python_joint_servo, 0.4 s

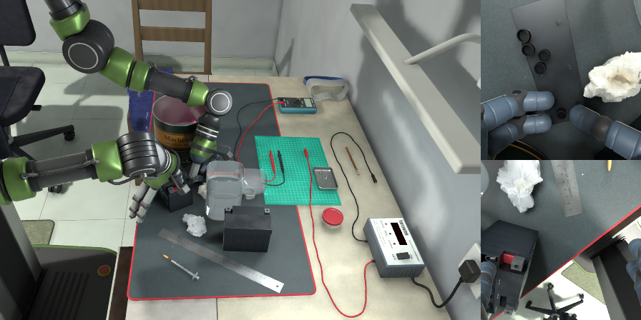R joints -19 -8 102 33 -64 142, 411 -28 101, -12 13 -98, -59 -81 -4, 126, tips 0 -75 145, 12 74 147, -12 74 146. L joints -1 15 59 35 -93 59, 507 145 5, 0 0 -100, -47 -88 0, 14, tips 0 16 129, 12 -15 131, -12 -15 131. Torso joints 724. Base. Camera 555 -709 862, 5 74 -67, 100 0 7
right.servo_j([-0.339, -0.140, 1.773, 0.571, -1.126, 2.482])
right.gripper.move(0.126)
right.move_thumb(0.000, -0.075, 0.145)
right.move_index(0.012, 0.074, 0.147)
right.move_middle(-0.012, 0.074, 0.146)
left.servo_j([-0.024, 0.267, 1.025, 0.612, -1.631, 1.032])
left.gripper.move(0.014)
left.move_thumb(0.000, 0.016, 0.129)
left.move_index(0.012, -0.015, 0.131)
left.move_middle(-0.012, -0.015, 0.131)
torso.move(0.724)
base.move(0.000, 0.000, 0.000)

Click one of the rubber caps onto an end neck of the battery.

right.servo_j([-0.335, -0.150, 1.792, 0.571, -1.136, 2.483])
right.move_index(0.012, 0.074, 0.146)
left.move_middle(-0.012, -0.016, 0.130)
